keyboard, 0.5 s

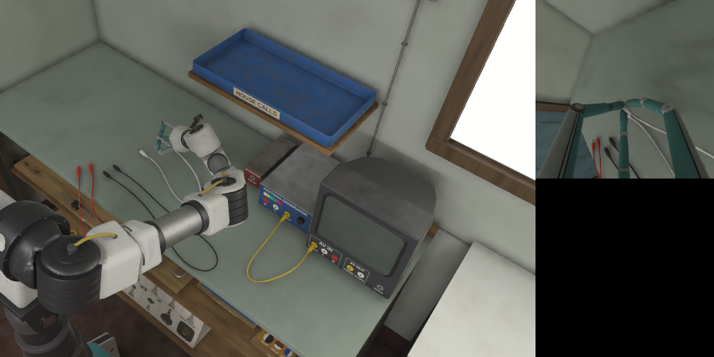R -259 1194 1227, -53 60 60, 38 80 -47, 7, tips 0 -8 198, 10 3 199, -11 4 199. Base. Camera 1283, 6 74 67, 100 -8 0

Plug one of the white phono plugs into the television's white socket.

> d91 r12 s80 i1 e13 j5 x7
